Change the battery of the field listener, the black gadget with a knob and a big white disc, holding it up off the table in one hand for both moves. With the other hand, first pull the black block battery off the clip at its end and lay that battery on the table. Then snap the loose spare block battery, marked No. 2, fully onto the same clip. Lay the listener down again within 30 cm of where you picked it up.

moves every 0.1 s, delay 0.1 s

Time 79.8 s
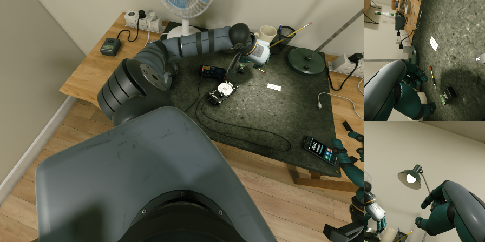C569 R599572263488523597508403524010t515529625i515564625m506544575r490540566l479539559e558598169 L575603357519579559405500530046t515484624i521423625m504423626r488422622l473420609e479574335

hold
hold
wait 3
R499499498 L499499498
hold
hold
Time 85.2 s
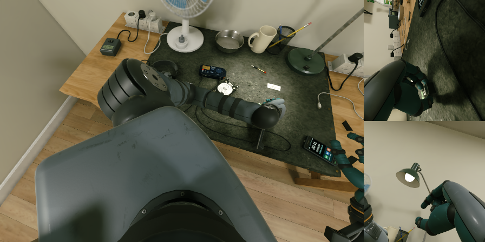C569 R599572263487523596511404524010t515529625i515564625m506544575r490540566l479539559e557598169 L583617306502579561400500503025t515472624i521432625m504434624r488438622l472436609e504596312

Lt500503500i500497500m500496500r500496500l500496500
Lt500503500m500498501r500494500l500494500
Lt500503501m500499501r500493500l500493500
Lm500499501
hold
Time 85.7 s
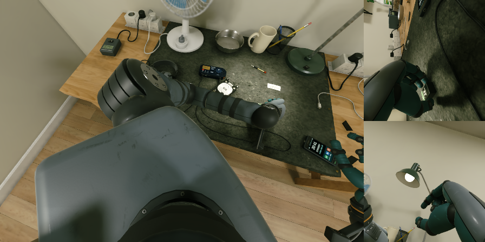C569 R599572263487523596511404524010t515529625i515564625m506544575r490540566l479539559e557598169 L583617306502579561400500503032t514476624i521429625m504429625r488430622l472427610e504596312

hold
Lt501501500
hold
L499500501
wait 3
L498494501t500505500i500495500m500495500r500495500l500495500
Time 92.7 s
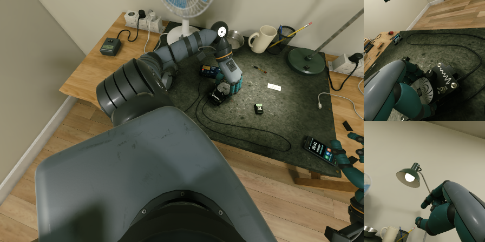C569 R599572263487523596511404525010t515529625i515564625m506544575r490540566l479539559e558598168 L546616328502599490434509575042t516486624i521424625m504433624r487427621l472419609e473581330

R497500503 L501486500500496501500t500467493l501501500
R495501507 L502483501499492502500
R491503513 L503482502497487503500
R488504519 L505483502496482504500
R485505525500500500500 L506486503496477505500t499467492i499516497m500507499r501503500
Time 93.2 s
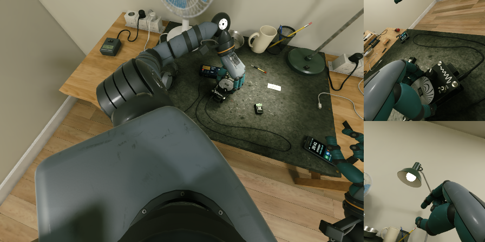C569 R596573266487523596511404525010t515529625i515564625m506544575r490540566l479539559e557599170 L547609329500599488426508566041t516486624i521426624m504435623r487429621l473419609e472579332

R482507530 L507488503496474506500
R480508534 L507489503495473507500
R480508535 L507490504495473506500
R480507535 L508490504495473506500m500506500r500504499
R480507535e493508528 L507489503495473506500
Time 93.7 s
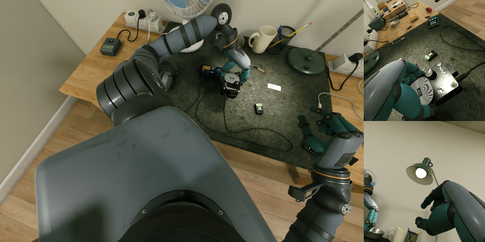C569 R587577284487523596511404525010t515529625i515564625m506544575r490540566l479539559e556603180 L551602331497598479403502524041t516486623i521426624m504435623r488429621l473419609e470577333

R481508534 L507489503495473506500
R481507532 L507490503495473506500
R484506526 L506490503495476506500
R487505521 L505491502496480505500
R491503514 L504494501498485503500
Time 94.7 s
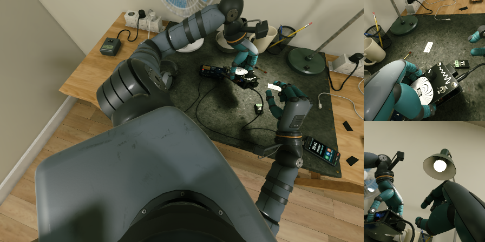C569 R574582307487523596511404525010t515529625i515564625m506544575r490540566l479539559e551606198 L557595333501594466409486461041t515486623i521426624m504435623r487430621l473419609e473574334

hold
hold
R500500498
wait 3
R496503504500500499500 Li500517497m500504502r501504499l500501500
R493507510499499498500
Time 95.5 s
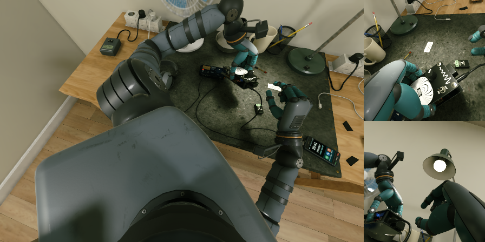C569 R574582307487523596511404525010t515529625i515564625m506544575r490540566l479539559e551606198 L557596333501594466409486461041t515486623i521425624m504435623r487430621l473419609e473574334

R490511515499498497500
R488514516499499497500
R490516511499500498500
R492516505 L500498498
R494512504 L500498498
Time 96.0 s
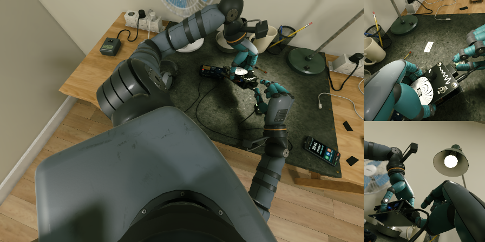C569 R569590314486526596506404527010t515529625i515564625m506544575r490540566l479539559e548607204 L557596333501594466409486461041t515486623i521425624m504435623r488430621l473419609e473574334

R494508506
R496504506
R497503504
R497501502499499500500 Lm501503502
hold
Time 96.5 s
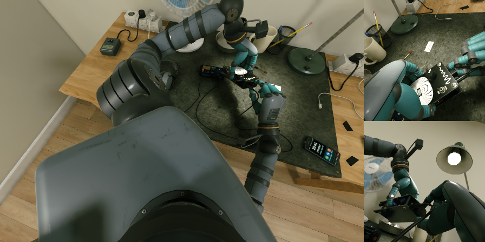C569 R567593317486525596507404526011t515529625i515565626m506544575r490540566l479539559e545607207 L557596334500594466409486460041t515486623i521425624m503435623r488430621l473419609e473574334

R498501501
Rt500504500
Rt500506500
Rt500506500
Rt500506500
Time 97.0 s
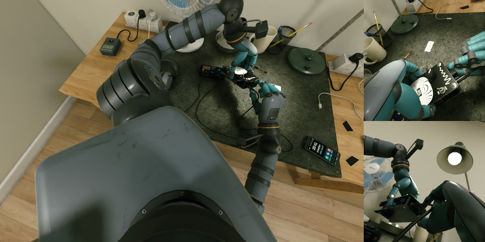C569 R567593317486526596506404527007t515533625i515565626m506544575r490540566l479539559e545607207 L557596334500594466409486460041t514486623i521425624m504434623r488429621l472419609e473574334

Rt500505500
Rt500502499i500498499 Lm500502503
Rt501514495i502485496m500500498r500500499l500500499
Rt503526489i505473490m500500497r500500497l501500497
Rt505533484i507466485m500500497
Rt504532484m500500497r500500497
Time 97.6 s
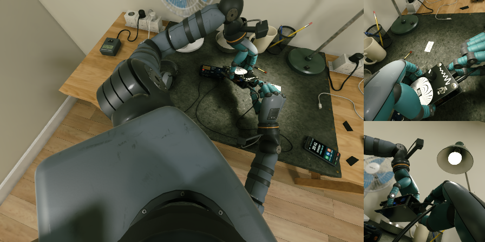C569 R567593317486526596506404527002t515537624i516564625m506544573r490540565l479539558e545607207 L557596334500594466409486460041t514486623i521426624m504434623r488429621l472419609e473574334

Rm500500497r500500497l501500498
Rm500500497l500500498
Rm500500497r500500497l500500498
Rm500500497r500500497l500500498 Lt502467493m500501503r500505499
hold
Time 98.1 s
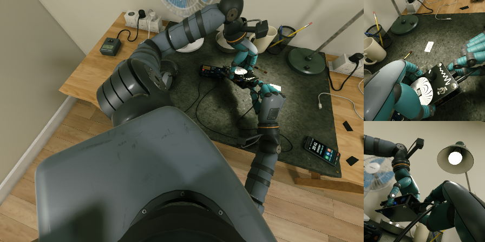C569 R567593317486526596506404527001t515538624i515564625m506544568r490540561l479539555e545607207 L557596334500594466409486460041t514486623i521426624m504434623r488429621l472419609e473574334

Rm500500497r500501498l500501498
R499499498
R500499496m500500497r500501498
R502498494
R504497492t504529486i506470487m500501498r499501499l500501499
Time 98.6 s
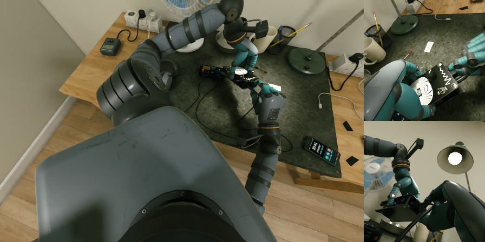C569 R567593316486526595506404527001t515538624i515564625m506544564r490541558l479540552e546607206 L557596333500594466409486461041t514486623i521426624m504434623r487429621l472419609e473574334

R505496491t503521491i504477492r499501499
R506496489l500501499
R507496487t503524489i505474490r500502499
R508495486t503528487i505471487
R509494483t503531485i504468485e502501491
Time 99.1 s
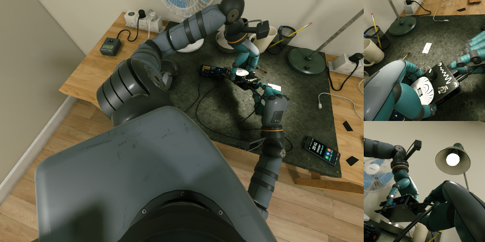C569 R569592313485526595506404527002t516537624i517564626m506545562r490542556l478542551e547607203 L557595332501594465409486462041t516486624i521425625m504434624r488430621l473419609e474574334

R508494483t503532484i502466484e503500490
R511492482t503529486i502469486
R514490481t504531485i504468485
R513491483t504524490i503475490
R510493487t504516494i501482494l500501499
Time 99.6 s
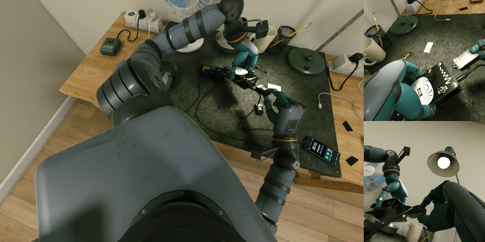C569 R575588304486526595506404528001t514538624i517563626m506545562r490543556l478542551e550607196 L557595333501594466409486461041t516486624i521425625m504434624r487430621l473419609e473574334

R505495493t504515495i501483495
hold
Rl501500500
hold
R500500498
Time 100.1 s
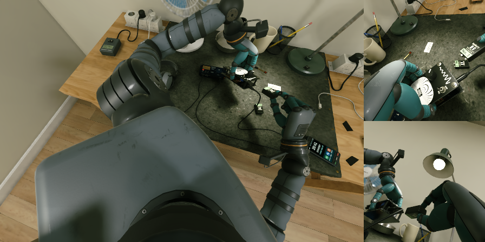C569 R578586301486526595506404527003t514536625i516563626m506545562r490543556l478543550e552606194 L557595333501594466409486461041t516486624i521425625m504434624r487430621l473419609e473574334

R503502497497502504500
R508504495494504509500
R515506493489506515500
R520509491484507520500
R522509490483507520500t503519493i503482494 Lt499467493i500517497l500500499
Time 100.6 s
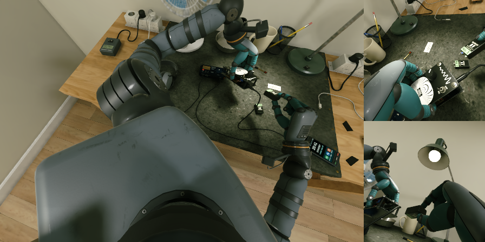C569 R582589300487534593520409536003t514536625i516563626m506545562r490543556l478542550e556604189 L557595333501594466409486461041t516486624i521425625m504434624r487430621l473419609e473574334

R521508491485507519500
R520508491485508520500t503523490i503477491l500499501
R521509490485508520500t503527488i503474489 Ll500503500
R523511489484508520500t504530486i505471487e534443498
R523512490483508521500t505533484i504467484e527445505
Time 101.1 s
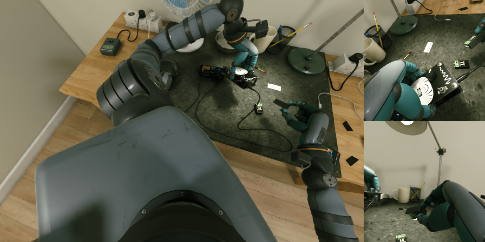C569 R593594295482555582556438554002t514537624i517563626m506545562r490543556l478542551e581579177 L557595333501594466409486461041t515486624i521425625m504434624r487430621l473419608e473574335

R524512490481509522500t510531485e523443511 Lr501505498l501504501
R524513491482508522500t514531485e518444518
R521515493483508521500t515531485e513446527
R514517498487507516500t515532484e508459531 Ll500502500
R504520504492504509500e503483527
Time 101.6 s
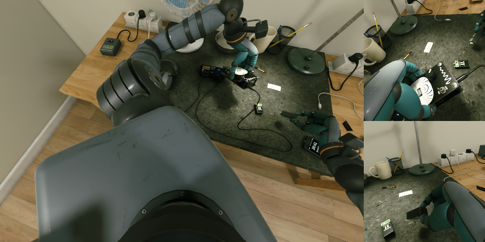C569 R605603291467569565581485557000t508538623i517562626m506545562r490543556l478542551e591550184 L557595333501594466409486461041t515486624i521426625m504434624r488430621l473420609e473574334

R497521507496502504500e501505520 Le503502500
R495519506t511530486i504471487e500514514
R496517503499500500500t509527488i504474489e499516507
R499512499t506520492i502482493r500500499l500501499
R500510496t501517493i502486495
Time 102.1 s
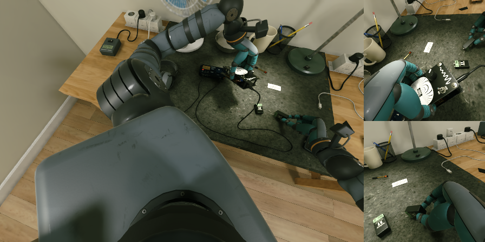C569 R605614294463571561584497554002t519536625i515562625m506545562r490543556l478542551e592551192 L557595333501594466409486461041t515486624i521426625m504434624r488430621l473419609e473574334

R500507497t499520492i503482494
R500504498t499510497i501490498
Rt500499500i500499500r500500501l500499501
Ri500499500
R499500499t501498500i500500499
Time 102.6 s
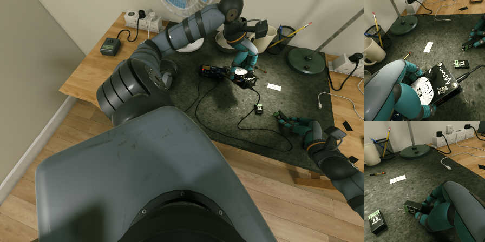C569 R606617293464571560584497554003t519536624i515564626m506545562r490543555l478542550e592553192 L557595333501594466409486461041t515486624i521426625m504434624r488430621l473419609e473574334

Rt501498500i500501499
Rt501498500i500502500
Rt498491500i500506500m500499504r500499502l501500501
Rt497493500i500504500r500498506l501498505
Rt496495500i500501500m500499508r500499504l501499504
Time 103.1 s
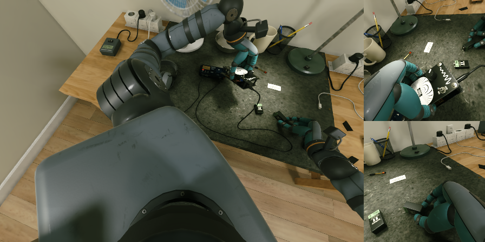C569 R606617293464571560584497554009t520531625i515567626m506545563r490543556l477541551e591553192 L557595333501594466409486461041t515486624i521426625m504434624r488430621l473419609e473574334

Ri500498500m500499507r500497504l501498504
Rm500500506r500498504l501498503
Rt499500500m500500503
Rm500500502l500500502
Rr500500502
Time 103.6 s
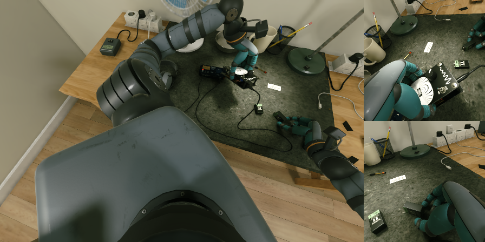C569 R606617293464571560584497554014t516526625i515568625m507543573r490539564l479538558e591553192 L557595333501594466409486461041t515486624i521426625m504434624r488430621l473419609e473574334

Rl500501501
R501498498t500495500i500505500r500501501l500500501
R502494495t500493500i500507500
R504488492i500506500
R505482489500501500500m500501501
R499482490500505501500
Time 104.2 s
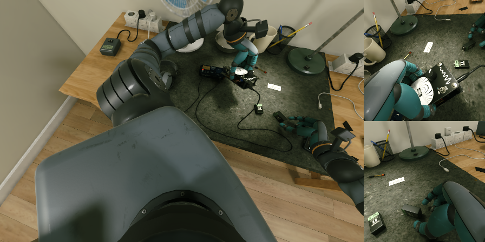C569 R607613291464571560584497554023t515520625i515574626m507543574r490540566l478539559e592551191 L557595333501594466409486461041t515486624i521426625m504434624r488430621l473419609e473574334

R488485495500511501500
R475490503500517501500e499513496
R465495509500522501500e498523511
R459498513500524501500e498526525
R459498514500525501500e496524541
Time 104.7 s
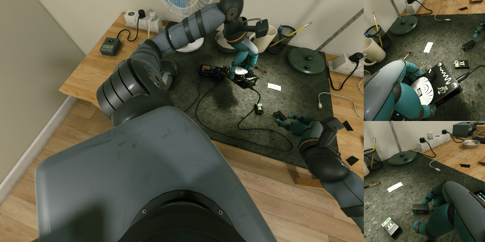C569 R597607292482571568596499527025t515520625i515575626m507544575r490540566l478539559e591553188 L557595333501594466409486461041t515486624i521426625m504434624r488430621l473419609e473574335

R464500512500522501500
R474499509500516500500
R484500504500510500500e492515522
Re495510509
hold
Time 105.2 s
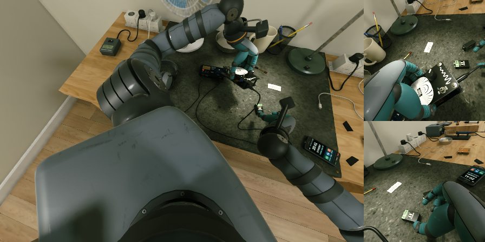C569 R583607297502571571600500497025t515520625i515575626m507544575r490540566l478539559e588563205 L557595333501594466409486461041t515486624i521426625m504434624r488430621l473419609e473574334

R500499499
hold
hold
hold
R499500500
hold
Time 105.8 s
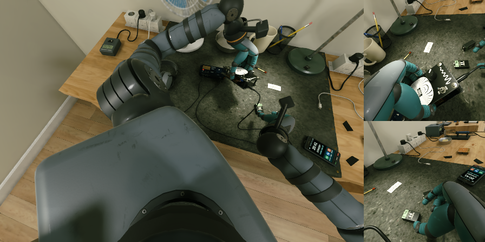C569 R583607297502571571600500497025t515520625i515575626m507544575r490540566l478539559e588564206 L557595333501594466409486461041t515486624i521426625m504434624r488430621l473419609e473574334

hold
hold
R500504501
R500509504e495512504
R499514507500501500500e492518505
R499516508t500502500i500497500e492515508
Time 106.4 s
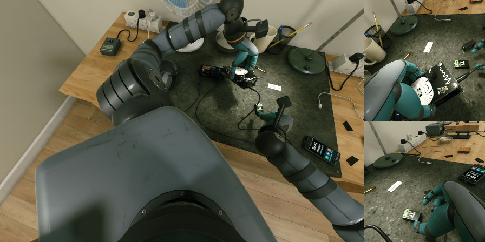C569 R583609298502571571600500497025t515520625i515575626m507544575r490540566l478539559e587566207 L557595333501594466409486461041t515486624i521426625m504434624r488430621l473419609e473574334

R499515507t500506499i500495499m500500499l501501500e494511507
R500512504t500502500i500498500m499500500 Lt499467493r500504499l501502500
R500508502
R500505501
hold
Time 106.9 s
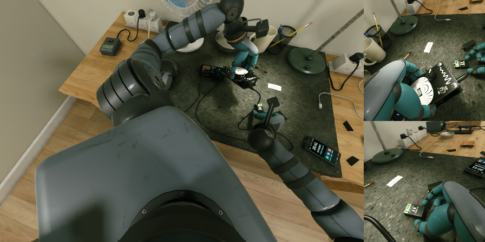C569 R583617305504571571600500495020t515522624i515572625m506544574r490540566l479539559e583573213 L557596337500594466409486462041t515486624i521426625m504434624r488430621l473419609e473574339

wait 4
R500499498
hold
hold
hold
Rt500506500i500494500
Rt500511500i500489500
Rt500512500i501488500
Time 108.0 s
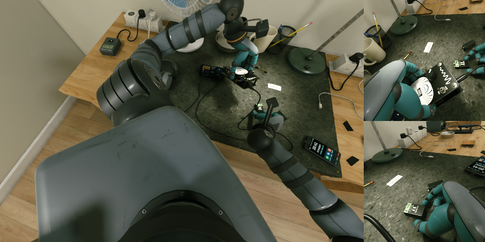C569 R583617302503571571600500496017t515525625i515570626m506544574r490540566l479539559e584572209 L557595333501594466409486461041t515486624i521426625m504434624r488430621l473419609e473574334

Rt500505499i500494499m500500499
Rt501516494i502484494m501500497r500500498l500500499
Rt503528488i505472488r500500497l500500497
Rt504533486i506469486m500500497
Rt504534486i506468486m500500497r500500497
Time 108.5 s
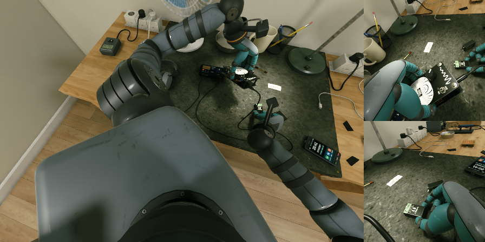C569 R583617306504571571600500495010t515529624i515564625m507544572r490540564l479540557e582573213 L557596337500594466409486462041t515486624i521426625m504434624r488430621l473419609e473574339

Rm500500497r500500497l501500498
Ri506468485m500500497l501501498
Rm500500497r500500497l500501498
R499497499m500500497l500500498
R499492499m500500497r500501497l500500498 L500499499501500501500
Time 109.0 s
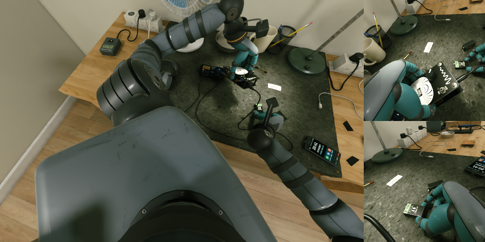C569 R583617302503571571600500496010t515530624i516565625m507544567r490540560l479540554e584572209 L557595333501594466409486461041t515486624i521426625m504434624r488430621l473419609e473574334

R500484499 L500499500502501502500
R500476499500499500500m500500497l500501498 L500500501503501503500
R499467499498498501500m500501498r499501499e508479501 L500500501503501503500
R498459500497495501500e509471503 L500499500503501502500
R497456502495491502500e509468501 L500499499502501501500
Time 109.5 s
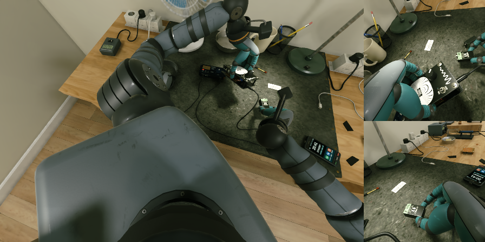C569 R583604302501572569600501498010t515530624i516565625m507545563r490542557l479541551e586567209 L557595334496595469409484462041t515486624i521426625m504434624r488430621l473419609e475573335

R496458503492488504500r500501499l500501499e508468499
R495463505490483505500e506469499
R494472506488479506500e504471500
R493481507487478506500e501476505
R491489508488479506500e499483509 Li499517496r500505498l499502500
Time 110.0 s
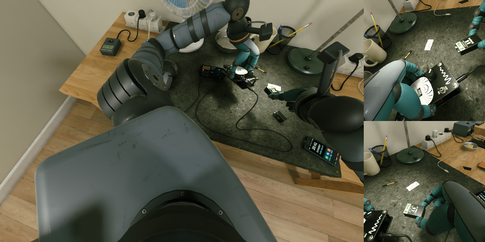C569 R580586305476582551596511527010t515530624i516564625m507545563r490542556l478542551e590550209 L557596334495595471409484462041t515486624i521426625m504434624r488430621l473419609e476573335

R490497507491483505500
R489505506495490503500
R491508504498496501500 Ll500503500
R493508502
R496505501
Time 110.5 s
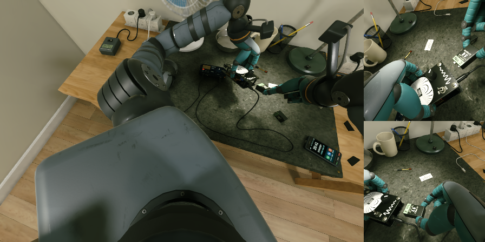C569 R574586311462586535587521544010t515530624i516564625m507545563r490542556l478542551e587546217 L557595338495595471409484463041t515486624i521426624m504435624r487430620l472420608e476573340

hold
R499501499 Lm501501503r501504499l500504500
hold
hold
R498498500499500499500
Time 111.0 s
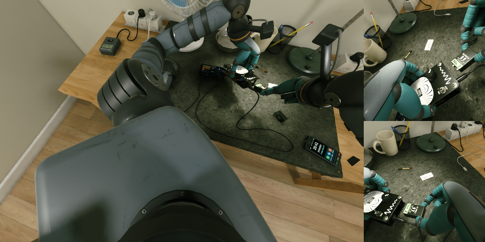C569 R573588312462586535588521544010t515530624i516564625m507545563r490542556l478542551e587547218 L557595338495595471409484463041t515486624i521426624m504435624r488430621l472420608e476573340

R496498502
R495499505499501499500
R495500506498501499500
R494500507497500499500
R495501506496499498500
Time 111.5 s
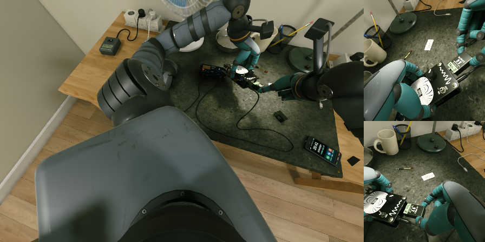C569 R571587315464587533588521542010t515530624i516565625m507545563r490542556l478542551e586546222 L557595338495595471409484463041t515486624i521426624m504435624r488430621l472420608e476573340

R496501504495499497500
R497501502495499497500
Lt498467493i500516497m500501503l501504501
R499500499
R500500499500500500500
